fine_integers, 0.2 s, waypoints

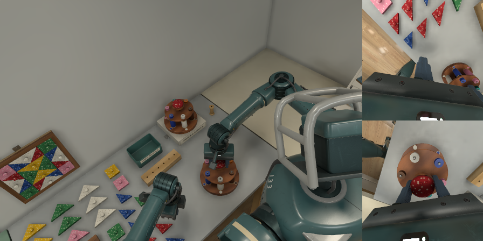R 378 0 117, 1 -1 -100, 71 71 0, 51. L 330 262 161, 0 1 -100, 63 -78 -1, 0. Base. Camera -31 387 1089, 55 -33 -77, -63 -77 -12
37814,19,11728,12028,28931,-70,5118,33026,26158,16055,-29523,-10420,-32,0,0,0,0

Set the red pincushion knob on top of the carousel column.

37816,21,11528,12032,28940,-99,4548,33021,26159,16052,-29522,-10420,-32,40,-17,7,1
